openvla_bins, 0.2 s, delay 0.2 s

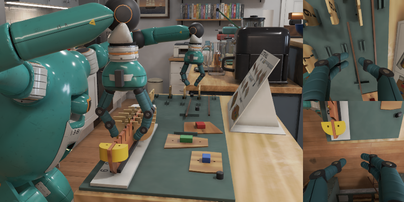R -52 62 692, 2 97 23, 99 2 -16, 34, tips 0 -26 145, 12 25 146, -12 25 147. L 186 -85 1533, -5 97 24, 92 14 -37, 22, tips 0 20 145, 12 -20 147, -12 -19 147. Base. Camera 384, 0 -97 -23

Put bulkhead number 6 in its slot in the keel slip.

128 128 128 128 128 128 69 128 128 128 128 128 128 128 128 128 144 124 160 128 110 123 47 128 128 128 128 128 128 128 128 128 128 128 128
